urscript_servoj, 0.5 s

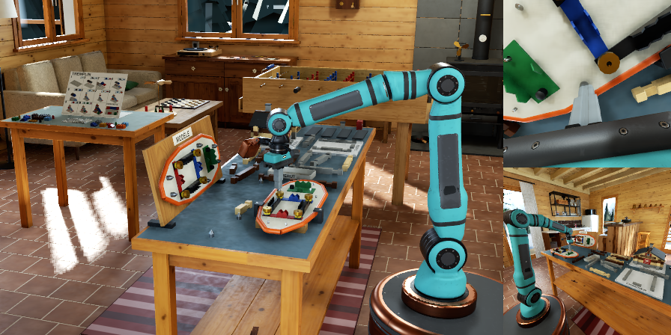R joints 10 1 109 0 70 36, 636 -100 70, 0 0 -100, 72 69 0, 0. Base. Camera 965 1904 735, -11 -95 -28, -99 12 0
servoj([0.1704, 0.0092, 1.9009, -0.0034, 1.2293, 0.6345])
rq_move(255)
set_base([0.000, 0.000, 0.0000])

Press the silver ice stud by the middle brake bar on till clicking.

servoj([0.1865, 0.0004, 1.8636, -0.0013, 1.2730, 0.6262])
set_base([0.000, 0.000, -0.0002])
